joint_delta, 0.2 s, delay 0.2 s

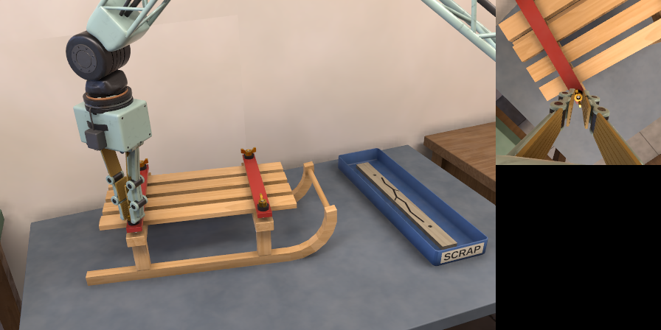R joints -31 47 86 -1 47 99, 784 450 194, 0 -1 -100, -92 -38 0, 17. Torso joints 146. Base. Camera -97 773 764, 72 -52 -47, -61 -79 -5

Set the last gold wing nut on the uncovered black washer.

R501500500505499891498 B500500500
